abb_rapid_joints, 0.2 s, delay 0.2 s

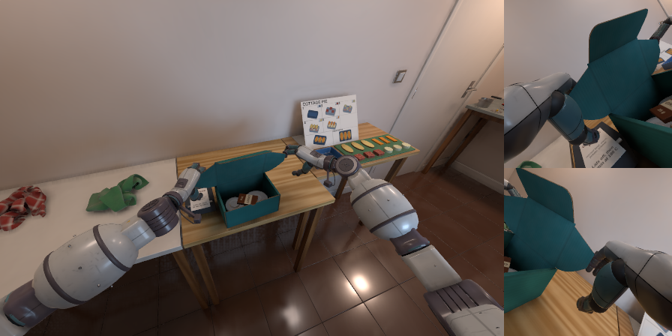R joints 34 38 -15 91 87 -38 -45, 795 -266 147, 50 40 -77, 59 49 64, 66, tips 21 15 153, 30 101 155, 6 101 154. L joints 40 47 -50 117 -11 -43 66, 712 125 149, 62 -18 -76, -74 19 -65, 66, tips 22 -15 153, 30 -101 154, 6 -101 154. Torso joints 549. Base. Head -7 39. Camera 139 -11 680, 77 -9 -63, -12 -99 0
T_ROB_R: MoveAbsJ [34.0,38.2,-14.9,91.1,87.2,-37.7,-45.1], vmax, fine, tool0;
T_ROB_R: g_MoveTo 66.1;
T_ROB_R: Set_thumb [21.3,14.6,153.3];
T_ROB_R: Set_index [29.6,100.8,154.9];
T_ROB_R: Set_middle [5.8,101.3,154.4];
T_ROB_L: MoveAbsJ [40.4,47.3,-49.7,117.5,-10.8,-42.6,66.1], vmax, fine, tool0;
T_ROB_L: g_MoveTo 66.2;
T_ROB_L: Set_thumb [21.6,-14.7,153.2];
T_ROB_L: Set_index [30.1,-101.2,154.5];
T_ROB_L: Set_middle [5.8,-101.4,154.3];
Set_torso [549.4];
Set_base [0.0,0.0,0.0];
Set_head [-7.0,39.0];

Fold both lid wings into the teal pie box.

T_ROB_R: MoveAbsJ [30.0,39.3,-15.6,98.7,81.1,-35.0,-37.7], vmax, fine, tool0;
T_ROB_R: g_MoveTo 66.2;
T_ROB_R: Set_thumb [21.3,14.3,153.3];
T_ROB_R: Set_index [29.9,100.8,154.5];
T_ROB_R: Set_middle [5.8,101.6,154.5];
T_ROB_L: MoveAbsJ [39.9,43.0,-51.0,119.5,-13.2,-47.7,64.3], vmax, fine, tool0;
T_ROB_L: g_MoveTo 65.8;
T_ROB_L: Set_thumb [21.7,-14.5,153.2];
T_ROB_L: Set_index [29.6,-101.0,154.5];
T_ROB_L: Set_middle [5.8,-101.8,154.3];
Set_base [0.1,-0.1,0.0];
